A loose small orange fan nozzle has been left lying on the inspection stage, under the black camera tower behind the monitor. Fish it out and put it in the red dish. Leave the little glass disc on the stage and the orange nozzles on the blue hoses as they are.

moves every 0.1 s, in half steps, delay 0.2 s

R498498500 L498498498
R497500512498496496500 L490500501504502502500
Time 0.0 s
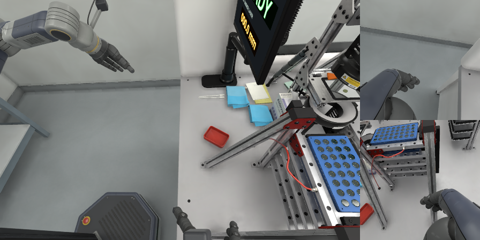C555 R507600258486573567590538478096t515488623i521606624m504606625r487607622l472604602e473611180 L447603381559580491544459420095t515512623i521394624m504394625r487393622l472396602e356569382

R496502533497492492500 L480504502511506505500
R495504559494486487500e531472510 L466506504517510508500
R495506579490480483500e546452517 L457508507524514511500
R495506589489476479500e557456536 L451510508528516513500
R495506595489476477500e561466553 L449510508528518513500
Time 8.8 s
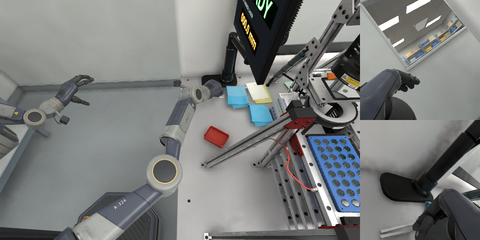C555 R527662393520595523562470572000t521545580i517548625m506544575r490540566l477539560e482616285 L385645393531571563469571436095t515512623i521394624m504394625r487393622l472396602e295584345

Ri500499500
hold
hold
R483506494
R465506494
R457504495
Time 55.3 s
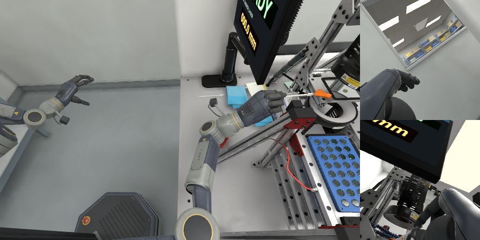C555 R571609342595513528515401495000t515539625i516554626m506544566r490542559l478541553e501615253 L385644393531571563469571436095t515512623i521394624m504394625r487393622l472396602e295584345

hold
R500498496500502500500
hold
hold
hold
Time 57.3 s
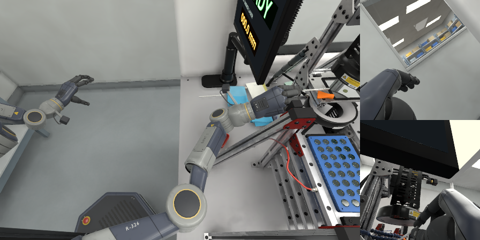C555 R583604344595513529522407469000t515539625i516554626m506544566r490542559l478541553e495615267 L385645393531571563469571436095t515512623i521394624m504394625r487393622l472396602e295584345

hold
hold
Rt502508498
hold
hold
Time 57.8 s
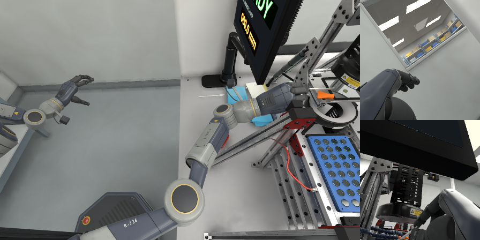C555 R585603344595516528525408468000t515539625i516554626m506544566r490542559l478541553e495614268 L385645393531571563469571436095t515512623i521394624m504394625r487393622l472396602e295584345

R498498496
hold
hold
hold
R500502496496500498500
R500504496492498499500
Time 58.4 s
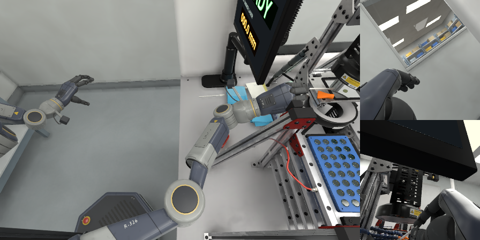C555 R585603344595516528525408468000t516539625i516554626m506544566r490542559l478541553e495614268 L385645393531571563469571436095t515512623i521394624m504394625r487393622l472396602e295584345

R500506496490498497500
R501504494490498497500
R501504494490498497500e507494493
R500504496490498497500
R500504496490500499500
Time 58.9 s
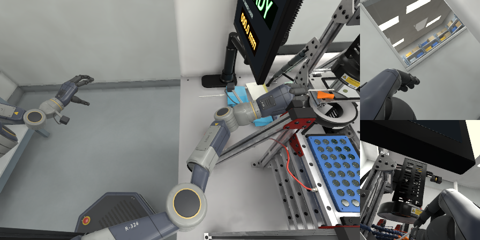C555 R585605344595516528524406475000t516539625i516554626m506544566r490542559l478541553e496614266 L385645393531571563469571436095t515512623i521394624m504394625r487393622l472396602e295584345

R498504496490500499500
R496502497
R493500495498500498500
R492500497
R492500497500502500500
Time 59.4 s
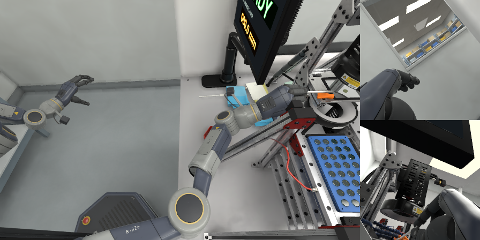C555 R585606343595517527522404484000t516539625i516554626m506544566r490542559l478541553e498613263 L385645393531571563469571436095t515512623i521394624m504394625r487393622l472396602e295584345

R489498495
R489498495500502500500
R489500495
R490500497500502500500
hold
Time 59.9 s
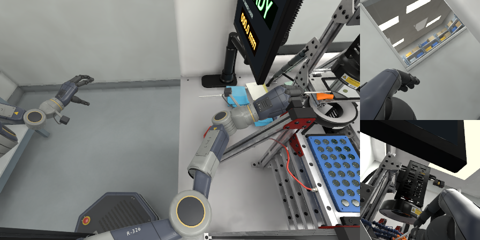C555 R583606343595517526522404484000t516539625i516554626m506544566r490542559l478541553e498614262 L385645393531571563469571436095t515512623i521394624m504394625r487393622l472396602e295584345

hold
hold
R500498500500498498500
R502496500502496496500
R502496500503494496500
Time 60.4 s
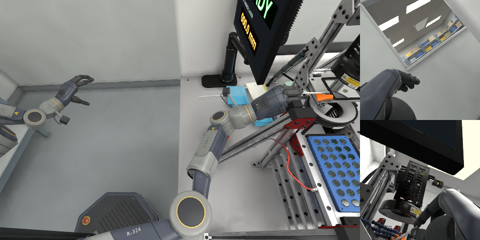C555 R582606343595517525521404484000t516539625i516554626m506544566r490542559l478541553e498614262 L385645393531571563469571436095t515512623i521394624m504394625r487393622l472396602e295584345

R500498498503494496500
R496498497505494495500
R490498497505492495500
R477500497505492493500
R465502496503492496500
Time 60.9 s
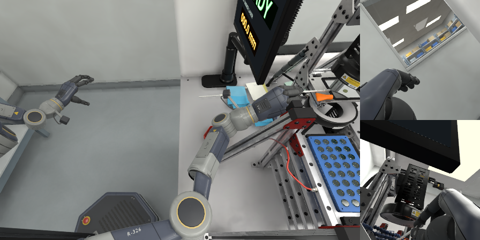C555 R582606343594513530519403482000t516539625i516554626m506544566r490542559l478541553e498614261 L385645393531571563469571436095t515512623i521394624m504394625r487393622l472396602e295584345

R451504498502492498500
R439508495502494500500
R431514492500492504500e510506467
R424516491497492506500
R414508492491492509500
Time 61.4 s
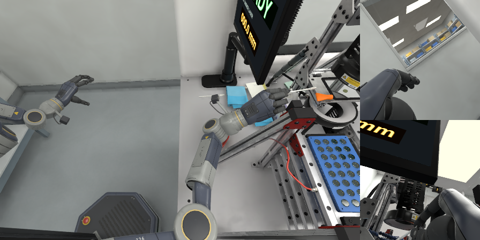C555 R570607344592509538517403481000t516539625i516554626m506544566r490542559l478541553e501617254 L385644393531571563469571436095t515512623i521394624m504394625r487393622l472396602e295584345

R407496495486490514500
R403480501480490517500e509476473
R407470511472490515500e507464491
R420478520467492510500e503462510
R437494528466494504500
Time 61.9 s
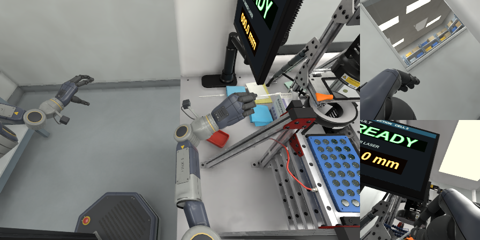C555 R546608343587523544529405493000t516539625i516554626m506544566r490542559l478541553e503615244 L385644393531571563469571436095t515512623i521394624m504394625r487393622l472396602e295584345

R456514535465496496500
R469530540465498490500
R473536540464498488500
R473538540466498488500e489486542
R473538542466496488500
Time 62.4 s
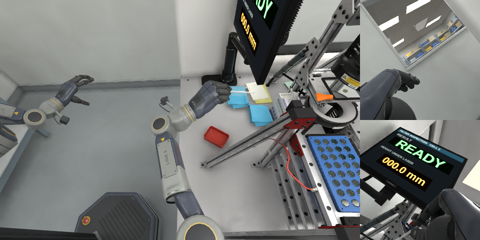C555 R531610351585538537530408525000t516539625i516554626m506544566r490542559l478541553e503608250 L385645393531571563469571436095t515512623i521394624m504394625r487393622l472396602e295585345

R473538542464496486500
R473538540464498486500
R473538540466498488500t500508498
R473538542467498490500e477494547
R474540539464498488500e475494547
